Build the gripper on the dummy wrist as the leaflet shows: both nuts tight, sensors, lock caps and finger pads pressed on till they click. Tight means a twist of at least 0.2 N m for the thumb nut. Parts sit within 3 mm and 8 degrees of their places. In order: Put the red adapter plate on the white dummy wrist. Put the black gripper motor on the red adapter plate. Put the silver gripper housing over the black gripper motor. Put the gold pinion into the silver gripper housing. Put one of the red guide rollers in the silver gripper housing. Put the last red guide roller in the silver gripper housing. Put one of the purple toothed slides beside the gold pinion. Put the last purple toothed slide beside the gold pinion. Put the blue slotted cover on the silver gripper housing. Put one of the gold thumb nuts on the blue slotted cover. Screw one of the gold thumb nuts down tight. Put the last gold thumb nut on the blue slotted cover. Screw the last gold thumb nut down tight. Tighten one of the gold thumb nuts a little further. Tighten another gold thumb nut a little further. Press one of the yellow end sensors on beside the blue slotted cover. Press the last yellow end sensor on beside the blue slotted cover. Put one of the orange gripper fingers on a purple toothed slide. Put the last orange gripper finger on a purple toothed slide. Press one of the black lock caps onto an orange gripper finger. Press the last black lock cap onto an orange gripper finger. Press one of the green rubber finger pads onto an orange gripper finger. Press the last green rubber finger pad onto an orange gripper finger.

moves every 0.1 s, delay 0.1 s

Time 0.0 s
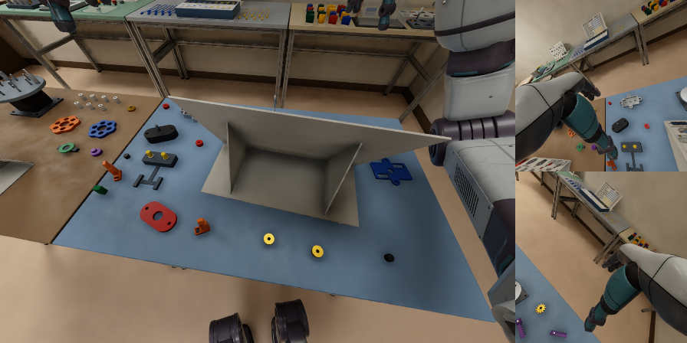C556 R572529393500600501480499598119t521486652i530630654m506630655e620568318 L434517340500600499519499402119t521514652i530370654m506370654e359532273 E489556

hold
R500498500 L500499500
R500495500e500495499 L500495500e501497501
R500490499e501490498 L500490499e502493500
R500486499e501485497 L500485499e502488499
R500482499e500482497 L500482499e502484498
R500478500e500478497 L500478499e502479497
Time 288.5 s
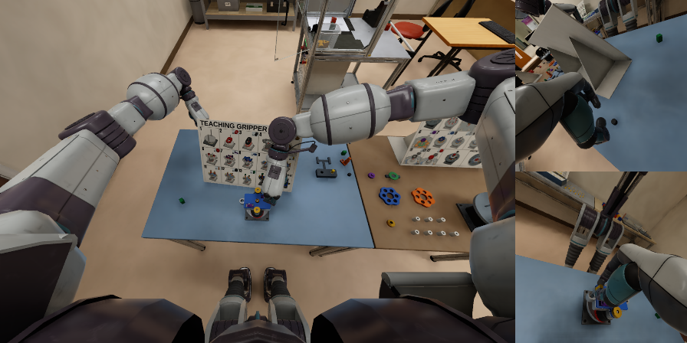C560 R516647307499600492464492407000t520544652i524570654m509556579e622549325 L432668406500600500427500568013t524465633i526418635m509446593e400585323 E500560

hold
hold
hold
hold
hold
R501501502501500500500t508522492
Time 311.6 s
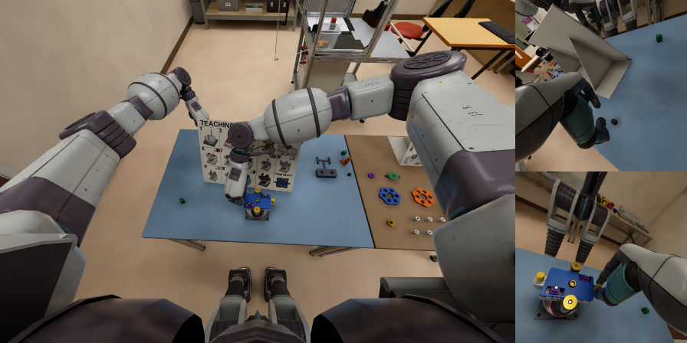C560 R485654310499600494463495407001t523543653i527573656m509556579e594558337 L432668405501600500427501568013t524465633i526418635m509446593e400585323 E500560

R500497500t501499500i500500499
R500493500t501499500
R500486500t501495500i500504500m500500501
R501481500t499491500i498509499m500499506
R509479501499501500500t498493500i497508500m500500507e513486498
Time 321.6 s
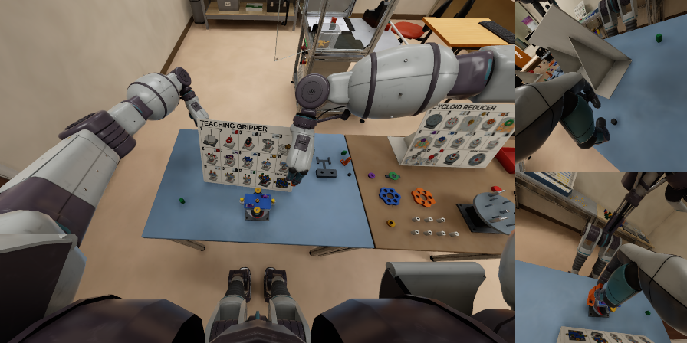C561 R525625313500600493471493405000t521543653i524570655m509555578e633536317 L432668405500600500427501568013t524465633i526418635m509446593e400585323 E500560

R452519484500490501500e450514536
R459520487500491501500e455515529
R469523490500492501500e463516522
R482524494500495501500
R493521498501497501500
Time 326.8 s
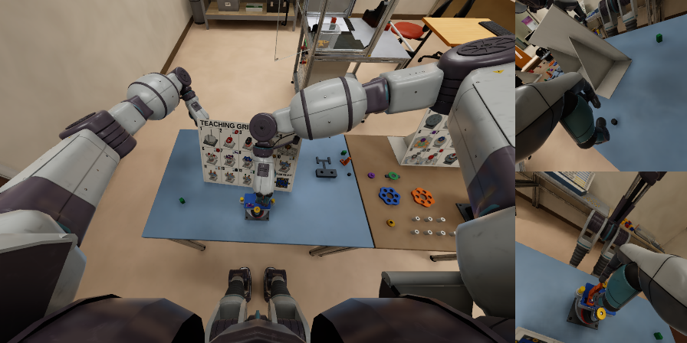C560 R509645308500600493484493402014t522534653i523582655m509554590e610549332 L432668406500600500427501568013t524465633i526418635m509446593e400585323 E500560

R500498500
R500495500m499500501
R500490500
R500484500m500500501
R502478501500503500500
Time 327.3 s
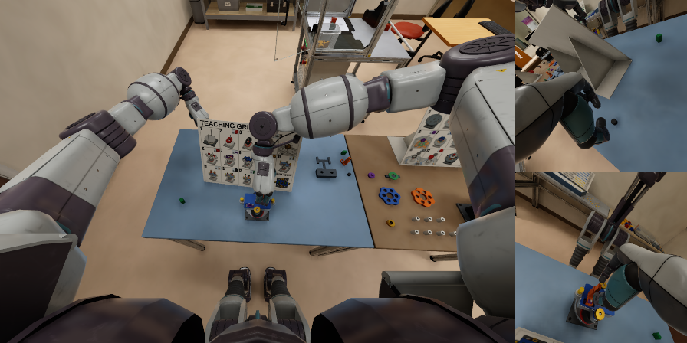C560 R509642308500600493484493402013t522535653i523582655m508554593e611548332 L432668406501600500427501568013t524465633i526418635m509446593e400585323 E500560

R505473503500508500500e518483492
R512477506500514500500e528484485
R521486511500517500500e538489478
R528497515499519501500e542496472
R531503517499520501500
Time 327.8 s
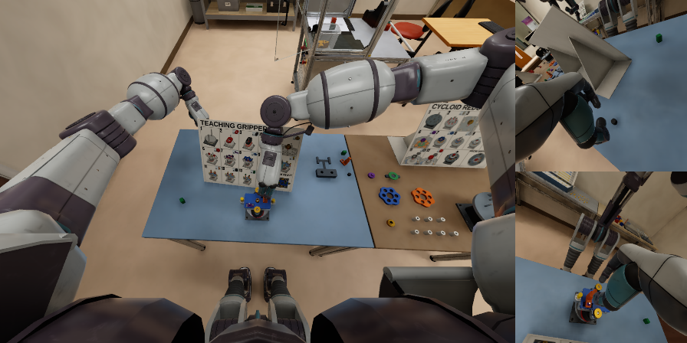C560 R515632311498600493464493407013t522535653i523582655m509554593e626542323 L432668405501600500427501568013t524465633i526418635m509446593e400585323 E500560

R530506518500521500500
R529508517500520500500
R529508516500520500500e533500469
R529508516500520500500
R529508517500520500500
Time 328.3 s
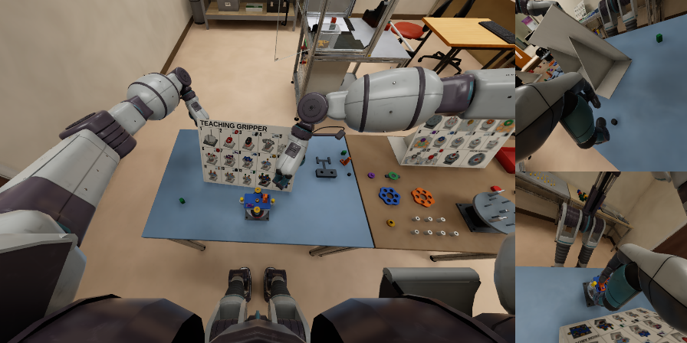C560 R531636321495600494431492428013t522535653i523582655m509554593e644542307 L432668405500600500427501568013t524465633i526418635m509446593e400585323 E500560

R529508517501520500500
R529508516501520500500
R529508516500520500500e522499469
R529508516500520500500e519498471
R529508517500520500500e518498471
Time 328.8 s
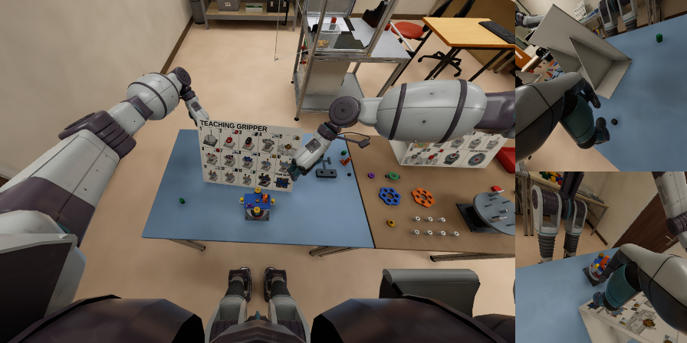C560 R546640330493600496410492457013t522535653i523582655m509554593e656543291 L432668406501600500427500568013t524465633i526418635m509446593e400585323 E500560

R529509516500520500500
R529508517501520500500
R530508517501520499500
R529508516501520499500
R528508516500520500500
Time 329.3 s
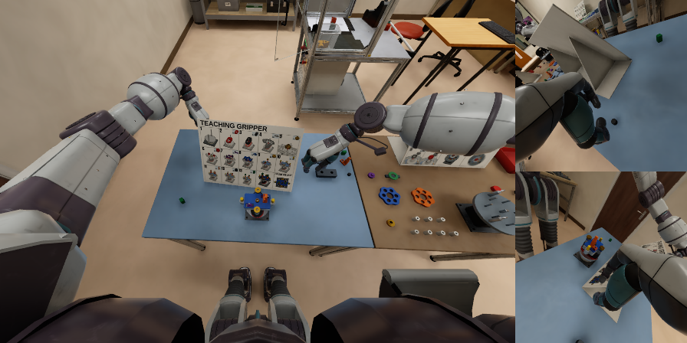C560 R561644339493600498401493491013t522535653i523582655m509554593e664543277 L432668406501600500427501568013t524465633i526418635m509446593e400585324 E500560

R529508516500520500500e510498478
R530509517501520500500e509497480
R529508517501520500500
R528508516501520500500
R529507517501520499500
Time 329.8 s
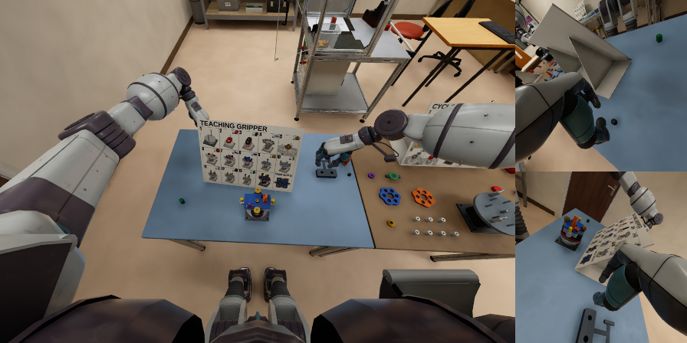C561 R576648347492600501404492527013t522535653i523582655m509554593e668543266 L432668405500600500427500568013t524465633i526418635m509446593e400585323 E500560

R529509516500520499500
R529509516500520500500
R528509516501520500500
R529508517501520499500e502495493
R529508516501520499500
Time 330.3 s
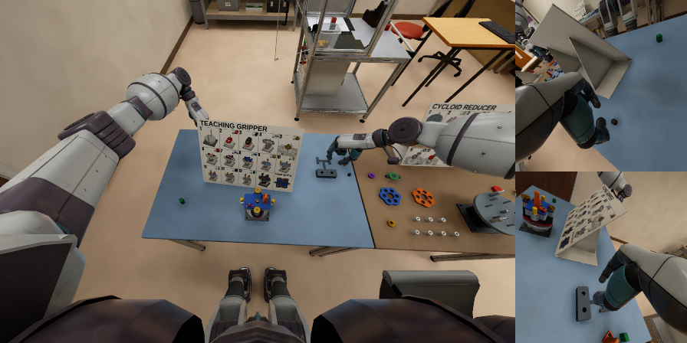C560 R590652355493600503417492556013t522535653i523582655m509554593e670542260 L432668405500600500427501568013t524465633i526418635m509446593e400585323 E500560

R528507517501520499500
R529510516500521500500e502503493
R529509517500521500500
R529510517501520499500
R529509517501520499500
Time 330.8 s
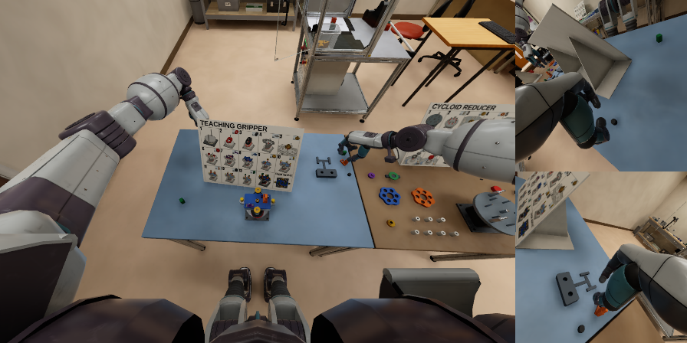C560 R605656364494600505443492582013t522535653i523582655m509554593e671542258 L432668405500600500427501568013t524465633i526418635m509446593e400585323 E500560

R525512514500517499500
R520513511500512499500
R512512507501506499500
hold
hold
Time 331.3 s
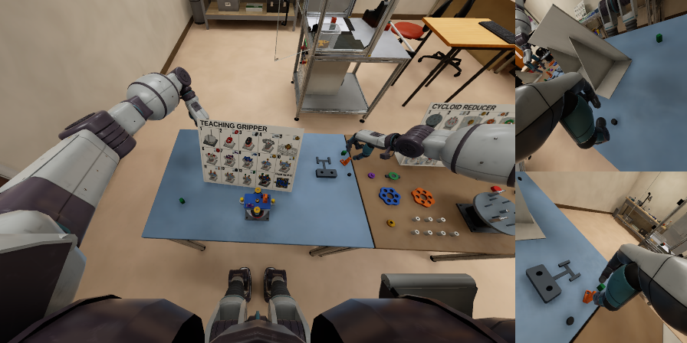C561 R614662369495600506462492592013t522535653i523582655m509554593e670545259 L432668405500600500427501568013t524465633i526418635m509446593e400585323 E500560

R500500500
hold
hold
hold
R500509498500501499500
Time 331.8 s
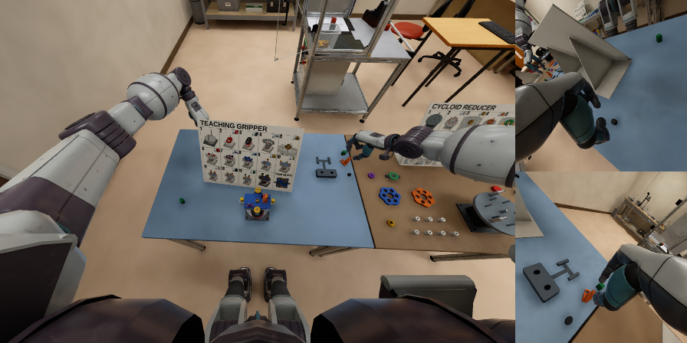C560 R615662369496600507461492592013t522535653i523582655m509554593e670545259 L432668405500600500427501568013t524465633i526418635m509446593e400585323 E500560

R500517496
R500521497499502500500
R501516499
R501509500500501499500
hold
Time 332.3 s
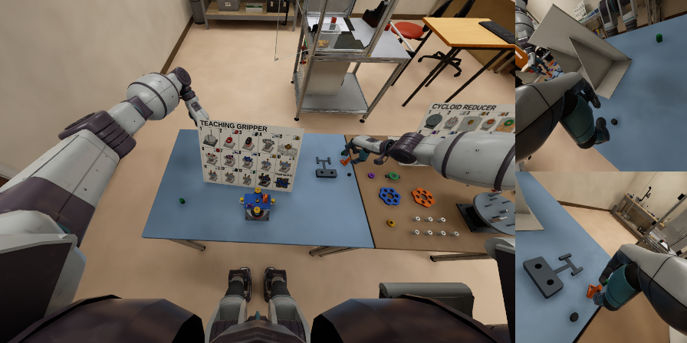C561 R615670368497600506464493593013t522535653i523582655m509554593e669549261 L432668405500600500427501568013t524465633i526418635m509446593e400585323 E500560

R500500500
R500500500
hold
R500501500500500501500t500504500i500496500
R500501500501500501500
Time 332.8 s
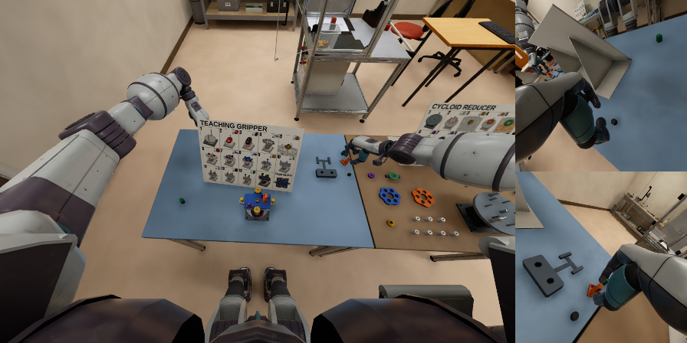C560 R615670368496600506464493593010t522537653i523580655m509554593e669549261 L432668405500600500427501568013t524465633i526418635m509446593e400585323 E500560

R500501500i500496500
Rt500503500i501496500
Rt500503500i501496500
Rt500503500i501496500
Rt500503500i500496500
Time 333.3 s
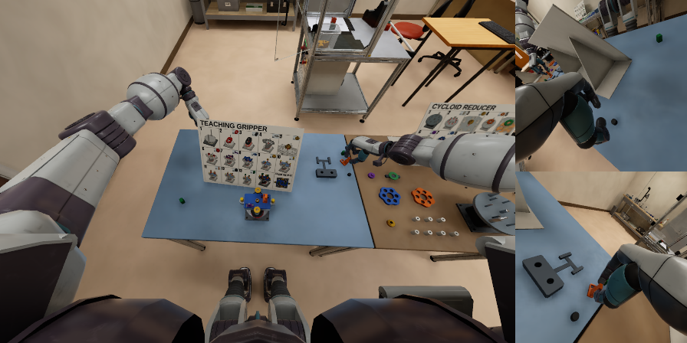C560 R615670368496600507464492593002t522541653i524574655m509554593e669550260 L432668405501600500427501568013t524465633i526418635m509446593e400585323 E500560

Rt500503500i500496500
R500499500t499499500i500496500
R500495500t500505499i501495499m500500499
R499484499t501512496i502490496m500499496
R497472498500499500500t502518494i503485494
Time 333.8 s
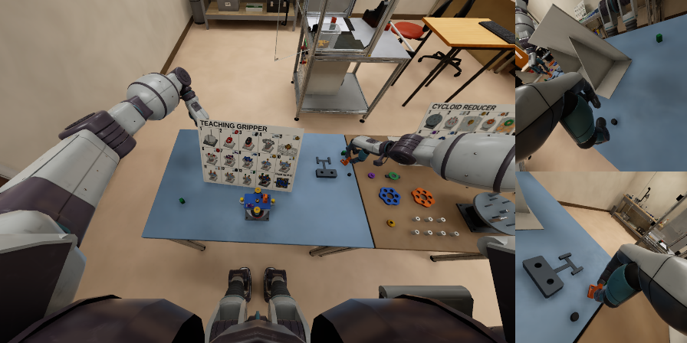C561 R614666368496600507464492593000t522543653i525571655m509554591e670548259 L432668405500600500427501568013t524465633i526418635m509446593e400585323 E500560

R488467494500494500500m500500496
R478469490499488500500t502516495i502484494m500500496e503483494
R472476486499484500500m500500496e501485499
R469482486499481501500m500500496e500493501
R467487484499480501500m500500496e500499501
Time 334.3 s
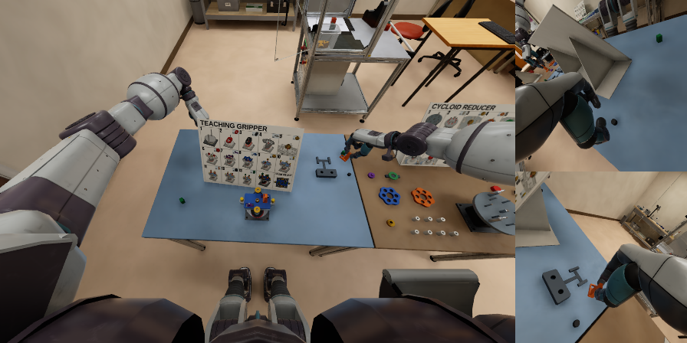C560 R603653363495600506442492581000t521543652i524571654m509554584e671542256 L432668406501600500427501568013t524465633i526418635m509446593e400585323 E500560

R465489483499480501500
R465488484500480501500m500500496
R465488485500480501500
R465489484499480500500
R465489484499480500500m500502498
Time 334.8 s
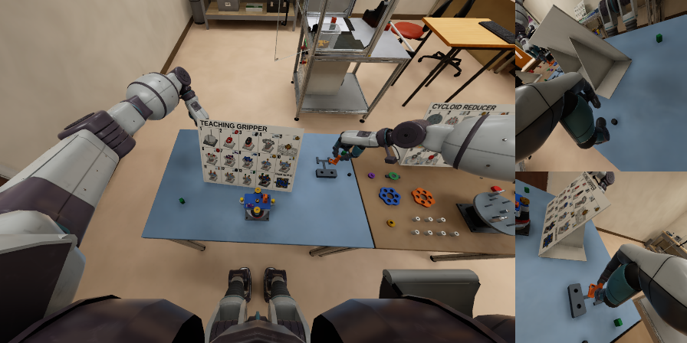C560 R585647354494600504418493557000t521543652i524571654m509554580e671542258 L432668405500600500427501568013t524465633i526418635m509446593e400585323 E500560

R466489484499480501500
R466490483499480501500
R466490483499480501500
R466489484500480500500e493498520
R466489484499480500500e491497524
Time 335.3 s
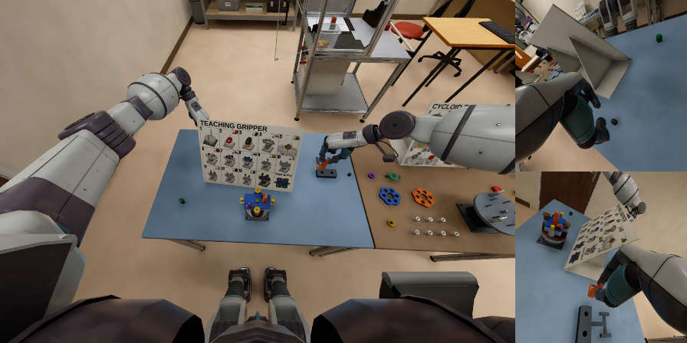C560 R568642345493600502404493525000t521543652i524571654m509556579e668543266 L432668405500600500427501568013t524465633i526418635m509446593e400585323 E500560

R466488485499480500500
R466490484499480501500
R466490484500480501500
R467489484500481500500
R466489484499481500500e485497531
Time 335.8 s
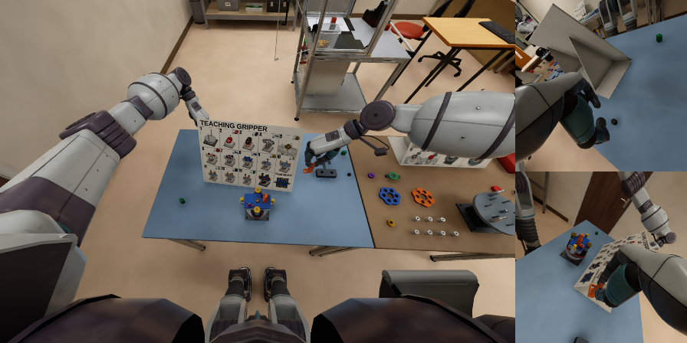C560 R552637338493600500400493494000t521543652i524571654m509556579e663543278 L432668406500600500427500568013t524465633i526418635m509446593e400585323 E500560

R466488484499481500500
R466488485499480500500
R466489485500480500500
R466489485500480500500e477498535
R467489484499481500500e475497535
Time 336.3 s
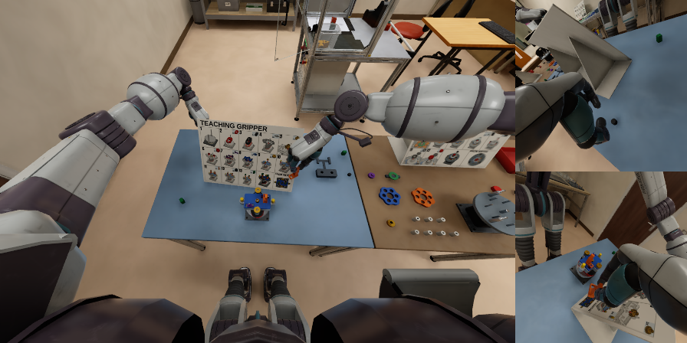C560 R535631329494600498409493460000t521543652i524571654m509556579e653542295 L432668405500600500427501568013t524465633i526418635m509446593e400585323 E500560

R467489484499481500500e473497535
R466490484500481500500e471499535
R466489484500480500500e468499535
R466488484499481500500e466499535
R466488484499481500500e464498534
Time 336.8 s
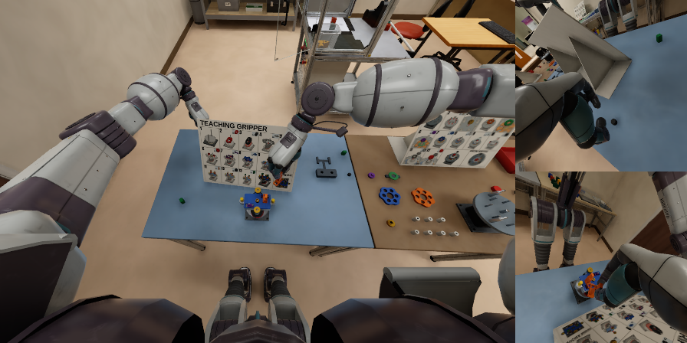C561 R518625321495600496428494431000t521543652i524571654m509556579e638541313 L432668406501600500427500568013t524465633i526418635m509446593e400585323 E500560

R467490484500481500500e461499534
R466489484500480500500e459498532
R466491484500480500500e455499531
R466497484500481500500e453502530
R469509485499481500500e453508527
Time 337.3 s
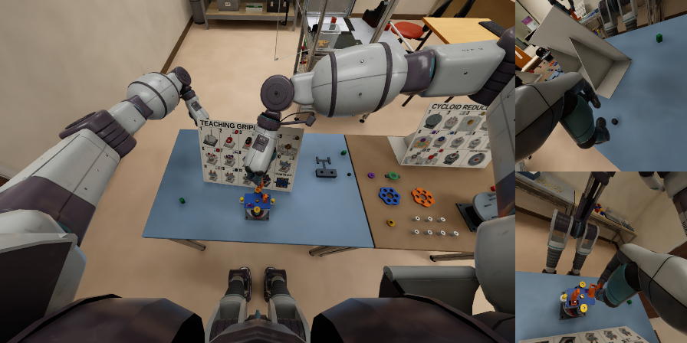C560 R499622312498600494459494409000t521543652i524571654m509556579e616540329 L432669405501600500427501568013t524465633i526418635m509446593e400585324 E500560

R474520488499481500500e455514523
R484528493500481500500e461517517
R492534495500483500500e470520512
R498531498500489501500e482518506
R500523500t504516495
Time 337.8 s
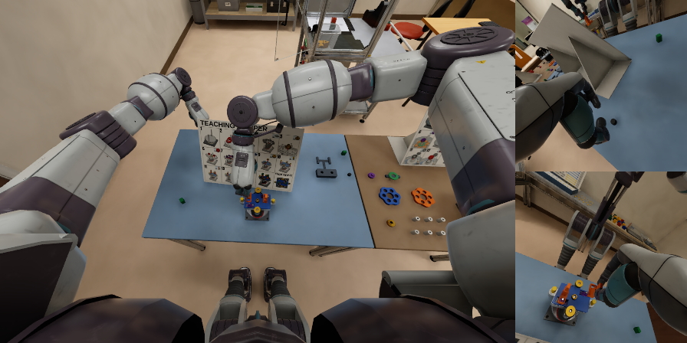C561 R493636309499600493484493401000t521543652i524571654m509556579e599549337 L432668405500600500427501568013t524465633i526418635m509446593e400586323 E500560

R501513500501500500500
R500506499
hold
hold
hold
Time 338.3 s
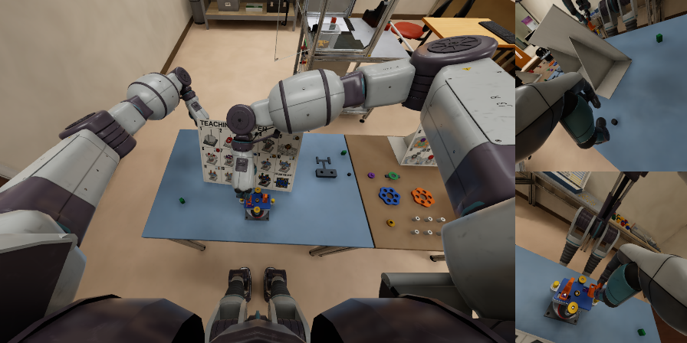C560 R493638309499600494484494402000t523543653i524571654m509556579e598551337 L432668406501600500427501568013t524465633i526418635m509446593e400585323 E500560

hold
hold
hold
R500502500500499499500
R500504501501497498500
R500505501
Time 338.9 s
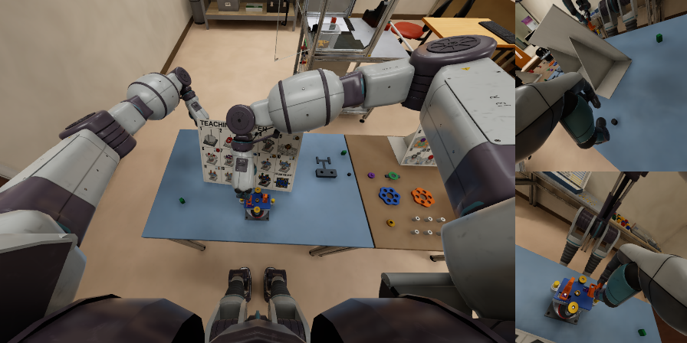C560 R493639309500600494486494401000t523543653i524571654m509556579e596551338 L432668406500600500427500568013t524465633i526418635m509446593e400585323 E500560

R500504501
R501503500
R501503500
R500503500
R499504500t502516495
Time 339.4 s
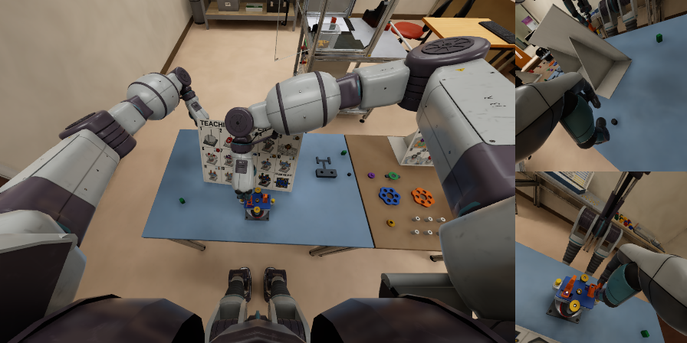C560 R493641309501600494486495401000t523543653i524571654m509556579e596552338 L432668406500600500427500568013t524465633i526418635m509446593e400585323 E500560

R499504500
R500504500
hold
R501502500
R500502500
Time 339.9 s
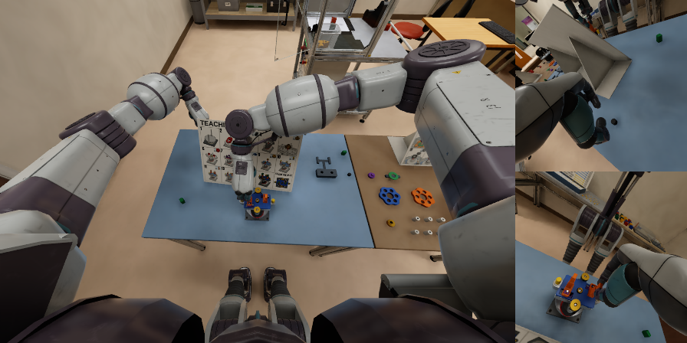C560 R493643309501600495486495401000t522543653i524571654m509556579e596553338 L432668405500600500427501568013t524465633i526418635m509446593e400585323 E500560

R500503500
R500502500
R501502500
R502502500
R502502499
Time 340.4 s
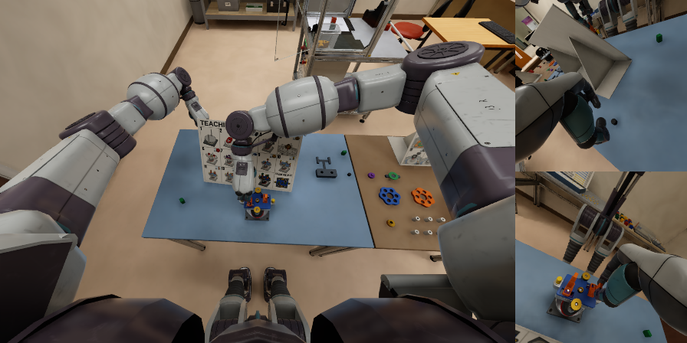C560 R493644309501600494486495401000t522543653i524571654m509556579e596554337 L432668405501600500427501568013t524465633i526418635m509446593e400585323 E500560

R502502500
R502502500
hold
R501501500
hold
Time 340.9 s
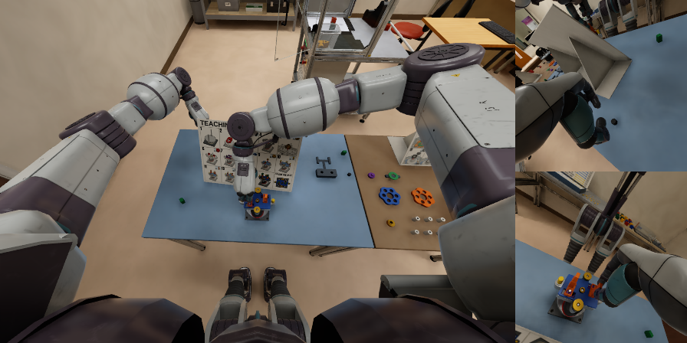C560 R494645309501600494486495401000t522543653i524571654m509556579e596554337 L432668405501600500427501568013t524465633i526418635m509446593e400585323 E500560

hold
Rt500508498i501492498
Rt501500500i500499500 L499502500
Rt500499500i500501500 L499514500
R500499500 L499528500
R500497500t500500499i500501500 L500532499
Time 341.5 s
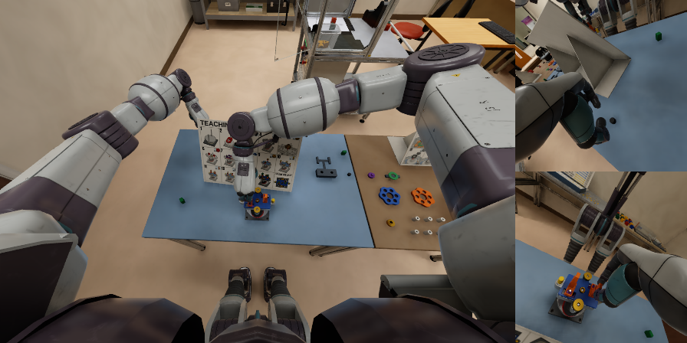C560 R494645309501600495486495401003t522541653i524573655m509556579e597554337 L431674406501600500427501568013t524465633i526418635m509446593e404587324 E500560

R500493501t500499500e500493501 L501524500500499501500
R500486501t500498500i500502500e501489501 L500511501
R500480499500501500500t500498500e504487500 L500504500
R504475499500504500500i500503500m500500502e512486497
R510473500500508500500i499503500m500498505e523484493
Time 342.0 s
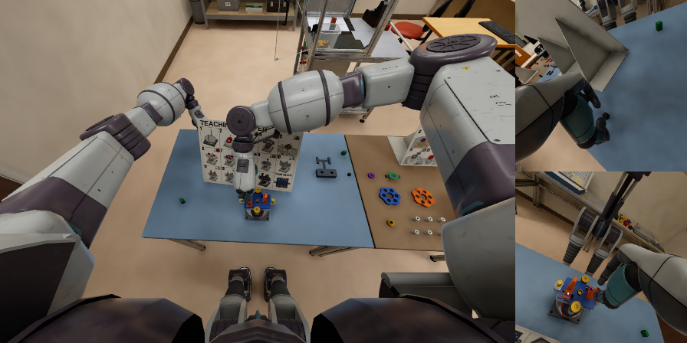C560 R495635309501600495483495402006t522539653i524576655m509556580e599549337 L431680405500600500426500567013t524465633i526418635m509446593e408589325 E500560

R526477501500513500500t499499500m500499510e542485483
R541485500500517500500m500499505e558487472
R551493500500519500500i500501500m500500503e566490463
R552498500500519500500m500500503e565493458
R551500500500519500500t500500501e562495454
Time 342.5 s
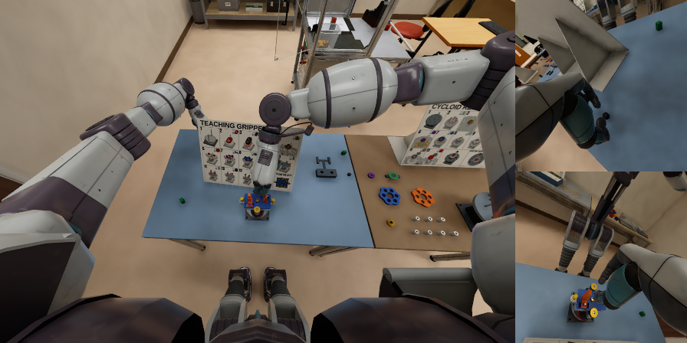C560 R516630310499600496454496411007t521538653i523578655m509554588e626543322 L431681405500600500426500567013t524465633i526418635m509446593e408589325 E500560

R550500500500518500500e559495450
R551500501501518499500m499500503e556495445
R551500501501519499500e551495442
R551500500500519499500m500500503e548495439
R551501500500519500500e542496437
